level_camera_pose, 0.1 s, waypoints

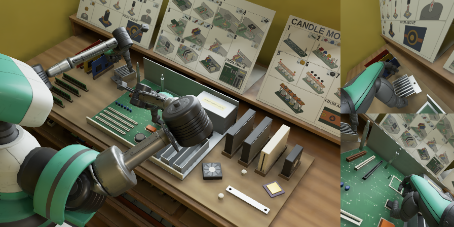R -24 986 1061, 7 99 8, 61 -10 78, 17, tips 17 25 106, 17 69 108, 6 44 74, -10 41 65, -22 39 59. L -181 944 1319, 17 98 13, 61 0 -79, 79, tips 15 0 124, 24 -94 125, 6 -94 125, -10 -40 66, -22 -39 59. Base. Camera 1026, 0 68 74, 100 0 0
R494746515507599508561490578017t500500500i500500500m500500500r500500500l500500500 L455736580517598513561500421079t500500500i500500500m500500500r500500500l500500500 B500500500

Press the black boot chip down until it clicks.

R494746515506600507561491578017m500500499r500501500 L455736580517598512560500420079i500501500
